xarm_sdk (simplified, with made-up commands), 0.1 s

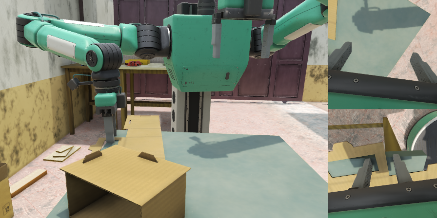R 450 -396 12, 1 5 -100, -99 13 0, 40. L 569 -94 237, 0 0 -100, 0 100 0, 110. Camera 1132 -382 254, -95 18 -24, 19 98 1
right.set_servo_cartesian([449.6, -395.8, 12.4, -180.0, 2.7, -97.7])
right.set_gripper_position(308)
left.set_servo_cartesian([568.6, -94.3, 236.9, 179.9, -0.1, -180.0])
left.set_gripper_position(850)

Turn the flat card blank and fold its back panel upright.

right.set_servo_cartesian([449.4, -396.1, 8.4, -179.9, 2.8, -97.6])
right.set_gripper_position(115)
left.set_servo_cartesian([568.1, -94.0, 237.2, 179.9, -0.1, -180.0])
